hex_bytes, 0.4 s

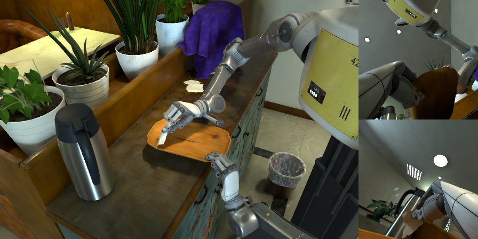R -55 587 704, -72 46 -52, -35 -89 -29, 0, tips 17 42 135, 18 56 136, 7 48 68, -11 47 60. L 105 676 657, -60 -12 79, -19 98 1, 1, tips 17 -40 133, 24 -59 134, 7 -56 135, -11 -62 130. Camera 1703, -1 61 79, 100 2 0

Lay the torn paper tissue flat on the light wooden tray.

8565BD61692381D7F4FEB80080080080080080080080080080080080080A7F97FC8007FF800FFF8008008007FD80E7FA7FD81E7E3800800800
